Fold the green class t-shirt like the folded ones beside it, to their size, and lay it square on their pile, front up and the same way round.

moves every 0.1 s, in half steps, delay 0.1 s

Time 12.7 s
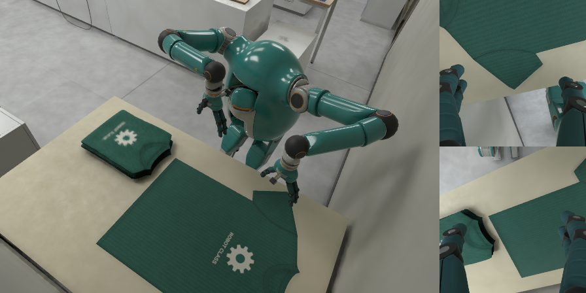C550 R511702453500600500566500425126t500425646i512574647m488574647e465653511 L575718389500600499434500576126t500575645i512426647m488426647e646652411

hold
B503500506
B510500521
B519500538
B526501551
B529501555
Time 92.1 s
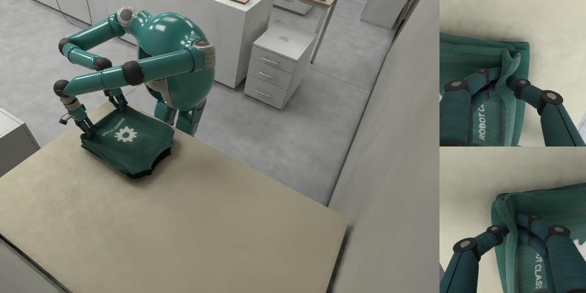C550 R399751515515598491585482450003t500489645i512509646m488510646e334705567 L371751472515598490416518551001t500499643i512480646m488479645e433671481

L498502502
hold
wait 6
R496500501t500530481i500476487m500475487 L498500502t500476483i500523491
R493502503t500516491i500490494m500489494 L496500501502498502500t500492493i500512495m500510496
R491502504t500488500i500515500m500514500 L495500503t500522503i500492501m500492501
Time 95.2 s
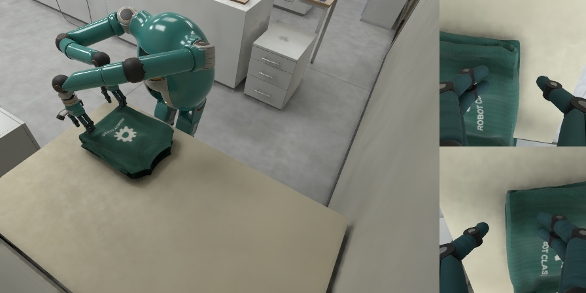C550 R394744517509599494585489449066t500457645i512541647m488541646e332699567 L368744473509599495414510551066t500542645i512459647m488459647e435666479

R505466495504500503500 L505466497502500502500
R504478499502500502500 L502478498
R502494500
hold
hold
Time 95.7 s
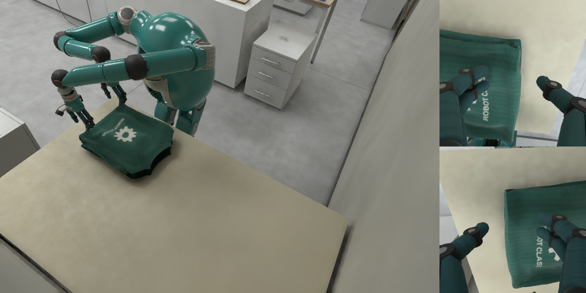C550 R395737517507600496586492449066t500457645i512541647m488541646e333695563 L369737473507600496414508551066t500542645i512459647m488459647e438661477

hold
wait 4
R507496497t500494500i500506500m500506500 L505496497t500506500i500494500m500493500
R513492494 L510492490
R524488490m500506500 L518488481
R533486488502500502500e517476463 L527484477502500502500i500497500
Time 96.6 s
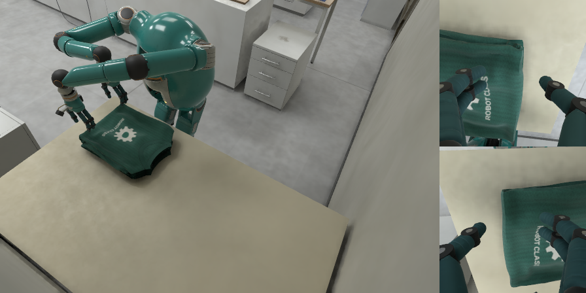C550 R397736516507600496586492449076t500453645i512546647m488546646e334694562 L371736471507600496414508551076t500547645i512454647m488454647e439660476

R542482484e522460451 L534480470
R551478481502500502500i500501500e529466447 L538476465502500502500
R552478482 L540480461
R552478482502500502500 L541476459
R552482482 L542482461502500500500
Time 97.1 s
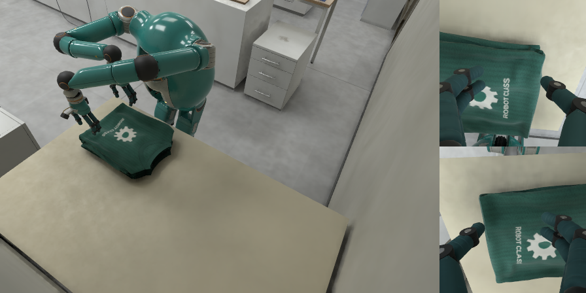C550 R411730511505600497586495449078t500452645i512547647m488547646e344686546 L382730461505600497414506551078t500548645i512453647m488452647e451654466

R553484480500502502500e542470453 L542484461502500502500
R555486480500502502500e541454457 L542486461
R554488482502500502500e545464458 L542488461502502500500
R554490482 L542490461502500500500
R552492482 L542492461502500502500
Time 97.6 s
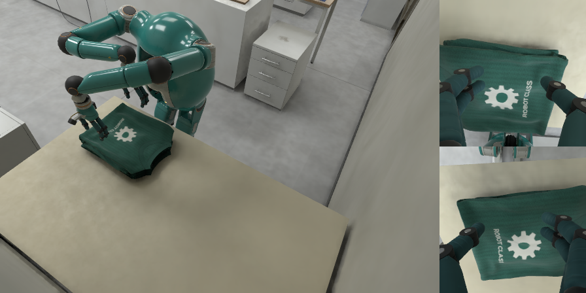C550 R425727506503600498586497449078t500452645i512547647m488547646e353679535 L392727451503600498414504551078t500548645i512453647m488452647e461651461

R555490480500500502500 L543490459
R557492481 L543492459
R556492482500500502500 L543492459
R554494482 L545494460502500502500e541492488
R557494481502500502500 L545494460
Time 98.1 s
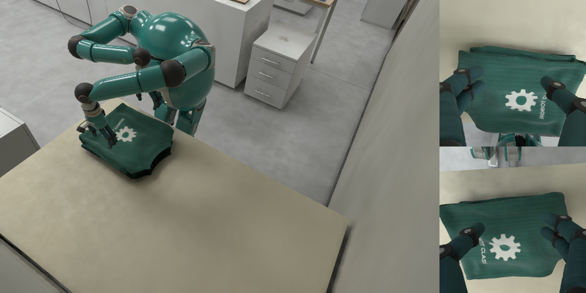C550 R440724501501600499586498449078t500452645i512547647m488547646e368676526 L404724440502600499414502552078t500548645i512453647m488452647e473650455

R557496481 L543494459
R550496483 L538496465
R541498488 L530498469502500502500
R528498491 L521500478
R520500494500500500500 L515500487
